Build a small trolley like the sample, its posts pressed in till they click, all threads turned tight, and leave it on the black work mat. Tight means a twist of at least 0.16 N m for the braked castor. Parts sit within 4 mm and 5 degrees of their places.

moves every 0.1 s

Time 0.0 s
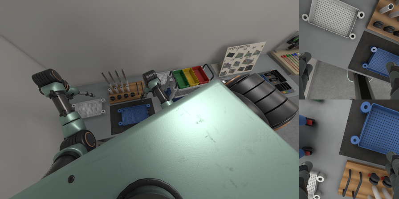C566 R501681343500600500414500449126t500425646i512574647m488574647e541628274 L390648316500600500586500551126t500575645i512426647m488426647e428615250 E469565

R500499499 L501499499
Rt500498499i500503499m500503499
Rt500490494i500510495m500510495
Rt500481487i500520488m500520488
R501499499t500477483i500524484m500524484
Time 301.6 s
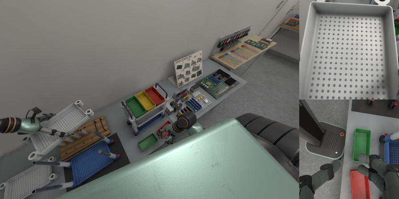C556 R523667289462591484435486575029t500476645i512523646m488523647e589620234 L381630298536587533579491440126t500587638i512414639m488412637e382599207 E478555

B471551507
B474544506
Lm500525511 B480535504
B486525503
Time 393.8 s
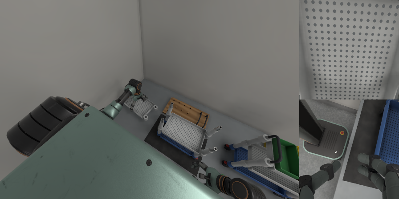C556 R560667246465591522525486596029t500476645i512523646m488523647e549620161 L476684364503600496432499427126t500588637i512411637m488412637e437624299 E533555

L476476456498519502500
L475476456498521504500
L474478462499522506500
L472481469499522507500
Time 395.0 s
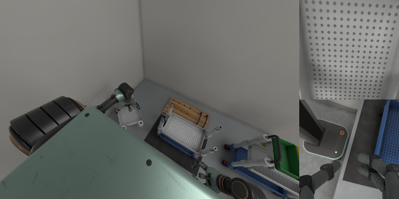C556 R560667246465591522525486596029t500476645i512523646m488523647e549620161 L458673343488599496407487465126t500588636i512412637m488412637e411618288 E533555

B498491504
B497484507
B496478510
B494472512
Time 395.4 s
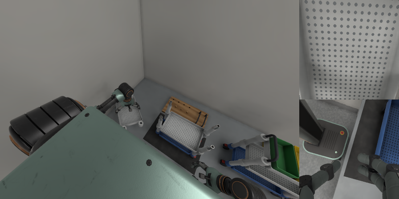C556 R560667246465591522525486596029t500476645i512523646m488523647e550620160 L459673343488599495407487465126t500588636i512412637m488412637e412618287 E533555

B493465515
B492460518
B492453521
B491448523
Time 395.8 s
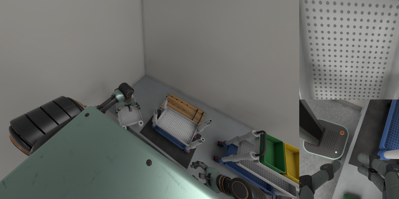C556 R560667246465591522525486596029t500476645i512523646m488523647e547620162 L459673343488599495407487465126t500588636i512412637m488412637e411618290 E533555

B490445524
B489441526
B488436528
B488433529
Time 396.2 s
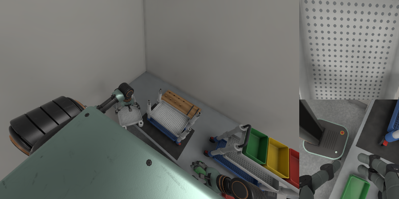C556 R560667246465591522525486596029t500476645i512523646m488523647e546620163 L458673343488599495407487465126t500588636i512412637m488412637e410618291 E533555

B487429531
Lt500479509i500519508m500521509 B487427532
B487425533
B487423534
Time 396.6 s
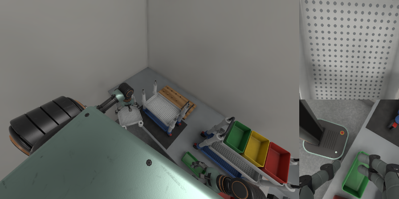C556 R560667247465591522525486596029t500476645i512523646m488523647e546620163 L458673343488599496407487465126t500589636i512413637m488413637e410618291 E533555

B487423534
B486422535
B486423534
B487425533
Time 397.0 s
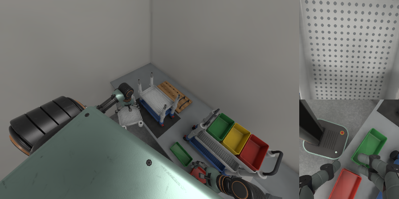C556 R560667247465591522525486596029t500476645i512523646m488523647e545620164 L458673344488599496407487465126t500589636i512413637m488413637e409618292 E533555

B487428532
B487430531
B488432530
B489434529
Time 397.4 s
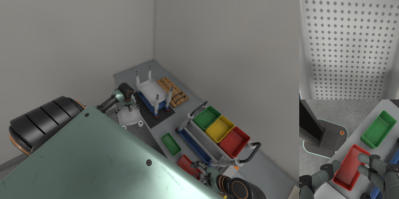C556 R560667247465591522525486596029t500476645i512523646m488523647e546620163 L458673344488599496407487465126t500589636i512413637m488413637e410618291 E533555

B489440527
B489443525
B490448522
B491454520
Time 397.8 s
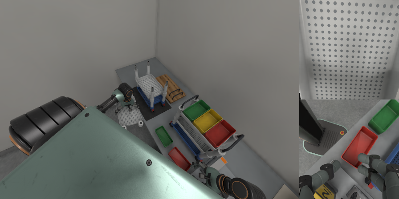C556 R560667247464591522525486596029t500476645i512523646m488523647e548620162 L458672344488599496407487465126t500589636i512413637m488413637e411618289 E533555

B492458519
Lt500478510i500517508m500519509 B493464517
B494470513
B495476510
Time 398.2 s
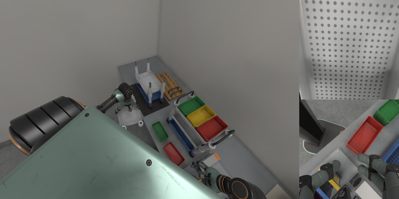C556 R560667247464591522525486596029t500476645i512523646m488523647e548620162 L458672344488599496407487465126t500589636i512413637m488412637e411618288 E533555

B497483507
B498490505
hold
hold
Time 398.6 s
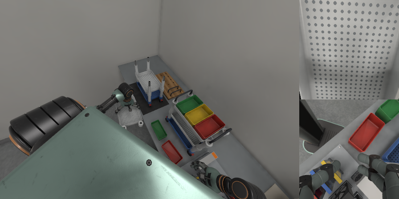C556 R560667247464591522525486596029t500476645i512523646m488523647e548620161 L458672344488599496407487465126t500589636i512413637m488412637e411618288 E533555

hold
hold
hold
hold
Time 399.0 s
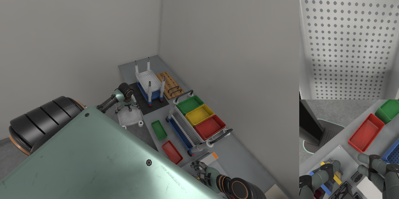C556 R560667246465591522525486596029t500476645i512523646m488523647e549620161 L458673343488599495407487465126t500589636i512413637m488413637e411618288 E533555

L502490506501501499500
L503481515501502498500
L505471525501502497500
L506466530501503497500
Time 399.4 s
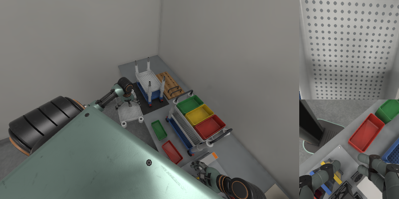C556 R560667247465591522525486596029t500476645i512523646m488523647e549620161 L459667349491599497406490467126t500589636i512413637m488413638e411615294 E533555

L507461534502503496500
L507457536503503495500t500477510m500518508
L506455536503503494500
L506456534503503494500
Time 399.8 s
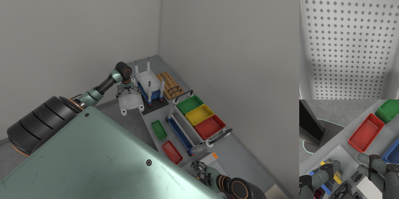C556 R560667246465591522525486596029t500476645i512523646m488523647e549620161 L462650364497600500404497471126t500589636i512413637m488413637e411608307 E533555

L506456534503503493500
L506455534503503492500
L506456534504502492500
L508457534505501492500
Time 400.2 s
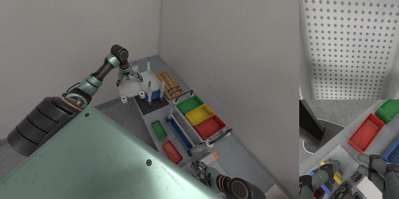C556 R560667246465591522525486596029t500476645i512523646m488523647e549620161 L465631380509599505404510475126t500589636i512413637m488413637e413600318 E533555

L510460536505500491500
L514462539505499491500
L519470540505498492500
L524476543505497493500
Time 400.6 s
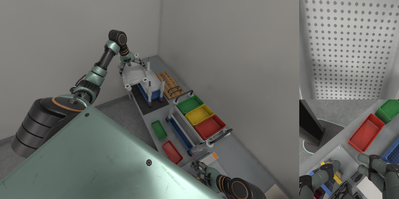C556 R560667246465591522525486596029t500476645i512523646m488523647e549620161 L471619395520597510406522475126t500589636i512413637m488413637e423597327 E533555

L528482543504495496500
L532487541502494500500
L539491535499494505500
L543494527495493509500
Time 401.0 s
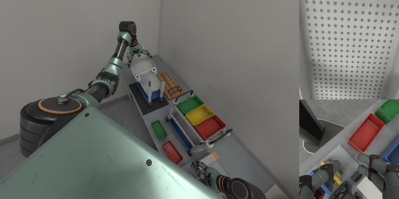C556 R560667246465591522525486596029t500476645i512523646m488523647e549620160 L486614414519597512408522467126t500589636i512413637m488413637e447592337 E533555

L544501511492493513500
L539510495490493515500
L527516488492494513500
L514517490495496508500
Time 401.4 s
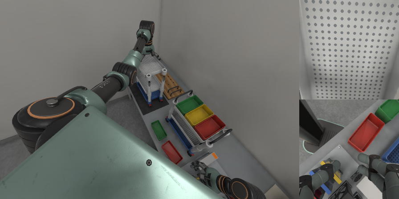C556 R559667246464591522525486596029t500476645i512523646m488523647e548620160 L498619413501600500410501457126t500589636i512413637m488413637e470580341 E533555

L503512495
hold
hold
hold
